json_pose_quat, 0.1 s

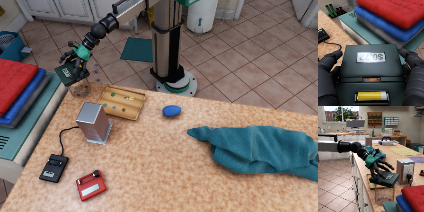R 231 -1045 180, -5 -83 -56, -100 6 0, 115, tips 18 -66 146, 18 65 147, -18 74 144, -18 -74 144. Camera 1113 -1176 949, -44 36 -82, 64 77 -1
{"arm": {"position": [0.231, -1.045, 0.180], "rotation": [0.342, 0.605, -0.642, 0.324], "gripper": 0.115, "thumb": [0.018, -0.066, 0.146], "index": [0.018, 0.065, 0.147], "middle": [-0.018, 0.074, 0.144], "ring": [-0.018, -0.074, 0.144]}}

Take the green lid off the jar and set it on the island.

{"arm": {"position": [0.231, -1.044, 0.180], "thumb": [0.018, -0.065, 0.147], "index": [0.018, 0.066, 0.146], "middle": [-0.018, 0.037, 0.150], "ring": [-0.018, -0.037, 0.150]}}
